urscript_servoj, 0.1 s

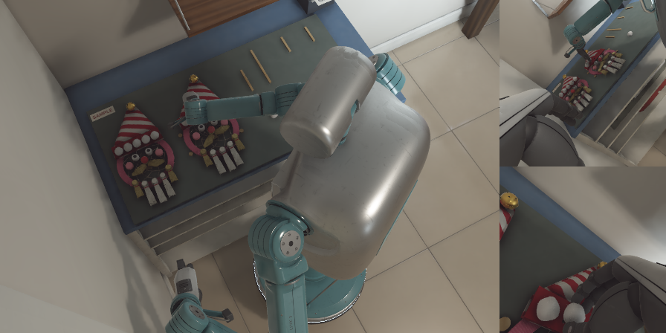R joints 44 -7 -44 59 -15 -89 84, 559 -74 62, 0 0 -100, 72 -69 0, 21, tips 15 28 124, 24 65 125, 6 64 125. L joints -41 34 78 140 102 -98 -37, 179 410 281, 0 0 -100, -77 64 0, 96, tips 15 12 123, 21 -106 124, 4 -106 125. Torso joints 367. Base. Camera -78 497 1553, 23 -32 -92, -84 -55 -2
servoj([0.7718, -0.1142, -0.7739, 1.0273, -0.2531, -1.5543, 1.4703]) # right
rq_move(198) # right
set_thumb([0.015, 0.028, 0.124]) # right
set_index([0.024, 0.065, 0.125]) # right
set_middle([0.006, 0.064, 0.125]) # right
servoj([-0.7113, 0.5865, 1.3545, 2.4377, 1.7762, -1.7159, -0.6433]) # left
rq_move(0) # left
set_thumb([0.015, 0.012, 0.123]) # left
set_index([0.021, -0.106, 0.124]) # left
set_middle([0.004, -0.106, 0.125]) # left
set_torso([0.367])
set_base([0.000, 0.000, 0.0000])

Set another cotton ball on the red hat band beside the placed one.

servoj([0.7720, -0.1008, -0.7962, 1.0268, -0.2312, -1.5426, 1.4912]) # right
rq_move(238) # right
set_thumb([0.016, 0.035, 0.123]) # right
set_index([0.024, 0.061, 0.124]) # right
set_middle([0.006, 0.060, 0.123]) # right
servoj([-0.7115, 0.5840, 1.3498, 2.4376, 1.7718, -1.7144, -0.6460]) # left
set_torso([0.369])
